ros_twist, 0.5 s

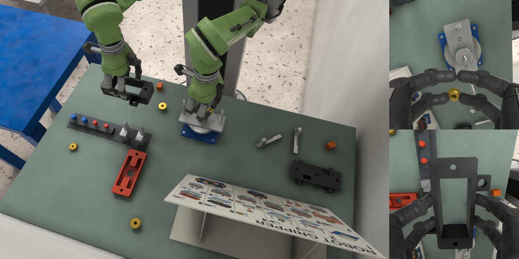R 425 -136 978, 0 0 -100, -100 -2 0, 53, tips 19 -34 146, 18 35 146, -18 35 146, -18 -34 146. L 421 99 952, 0 1 -100, -96 27 0, 0, tips 18 11 128, 18 -6 127, -18 -14 130, -18 14 130. Base. Camera 833 201 1603, -46 -15 -88, -30 95 -1

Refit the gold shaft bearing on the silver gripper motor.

right_twist: {linear: {x: -0.001, y: -0.001, z: 0.000}, angular: {x: 0.00, y: 0.00, z: 0.00}}
right_gripper: {position: 0.037}
right_thumb: {thumb_x: 0.000, thumb_y: 0.000, thumb_z: 0.000}
right_index: {index_x: 0.000, index_y: 0.000, index_z: 0.000}
right_middle: {middle_x: 0.000, middle_y: 0.000, middle_z: 0.000}
right_ring: {ring_x: 0.000, ring_y: 0.000, ring_z: 0.000}
left_twist: {linear: {x: -0.054, y: -0.058, z: -0.056}, angular: {x: -0.01, y: 0.00, z: 0.03}}
left_gripper: {position: 0.000}
left_thumb: {thumb_x: 0.000, thumb_y: 0.000, thumb_z: 0.000}
left_index: {index_x: 0.000, index_y: 0.000, index_z: 0.000}
left_middle: {middle_x: 0.000, middle_y: 0.000, middle_z: 0.000}
left_ring: {ring_x: 0.000, ring_y: 0.000, ring_z: 0.000}
cmd_vel: {linear: {x: 0.000, y: 0.000}, angular: {z: 0.000}}
